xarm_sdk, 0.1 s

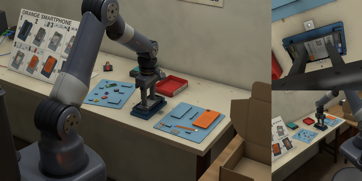R 538 85 47, 0 0 -100, -98 -20 0, 47. Camera -560 -1029 963, 59 64 -49, 72 -69 -4
arm.set_servo_cartesian([538.0, 84.9, 46.8, 179.9, -0.1, -78.5])
arm.set_gripper_position(364)

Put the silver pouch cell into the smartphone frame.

arm.set_servo_cartesian([538.4, 85.1, 49.5, 180.0, -0.2, -78.4])
